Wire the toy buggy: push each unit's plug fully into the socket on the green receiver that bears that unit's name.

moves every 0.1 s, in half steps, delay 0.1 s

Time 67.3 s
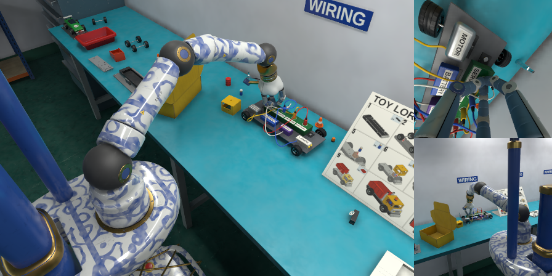C543 R557681486525595519575469558000t500497646i506505647m494505647e474599435

R500468500500502502500t500497497i495495492m504495493
R500460500502512504500t500482501i512505499m488505500
R500468500505522508500t500482502i514507501m486507501
R502480500505530512500
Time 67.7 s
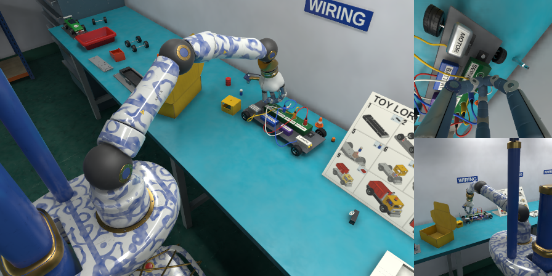C543 R557676486524595519577469555002t500491644i508504644m492504644e474597434

R502486500505532514500
R502488500506534516500
R502488500508534515500i501501500
R502490498507532513500
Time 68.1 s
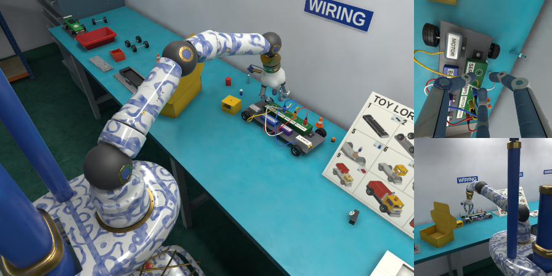C543 R557672486520596518590475535029t500477647i519511647m480511646e476599433

R502492498505532514500
R502494500505534514500
R504496500507534513500
R504496498507532513500e512512497
